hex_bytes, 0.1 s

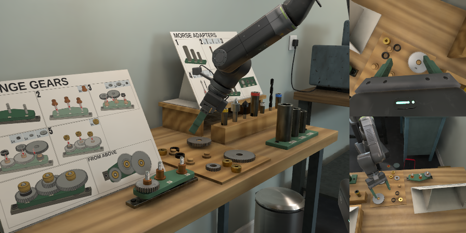R 68 288 1084, -49 87 11, 23 0 97, 85. Camera 365, 0 23 97, 100 0 0

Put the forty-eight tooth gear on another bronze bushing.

7D48738377F77FB83D395
